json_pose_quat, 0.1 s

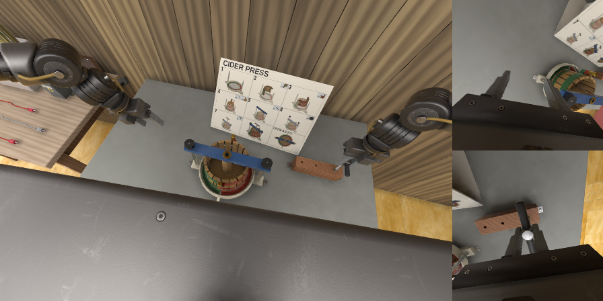R 442 -390 900, 0 0 -100, -10 -99 0, 22. L 444 345 973, 20 -28 -94, -3 -96 28, 70. Base. Camera 113 10 1497, 45 8 -89, 17 -99 0
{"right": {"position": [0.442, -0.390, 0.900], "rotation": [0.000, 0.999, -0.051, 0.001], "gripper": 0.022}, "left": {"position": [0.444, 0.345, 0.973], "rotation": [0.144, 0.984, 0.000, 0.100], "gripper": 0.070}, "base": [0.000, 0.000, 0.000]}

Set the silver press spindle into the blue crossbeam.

{"right": {"position": [0.442, -0.385, 0.941], "gripper": 0.000}}
